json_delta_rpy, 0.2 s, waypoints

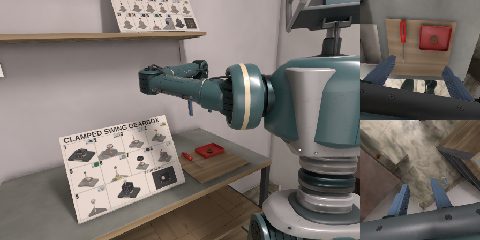R 391 -229 179, 0 0 -100, -1 100 0, 41. L 458 309 249, 1 1 -100, 40 -92 0, 90. Base. Camera -549 346 530, 95 6 -30, 5 -100 -6

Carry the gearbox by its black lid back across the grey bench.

{"done": true}
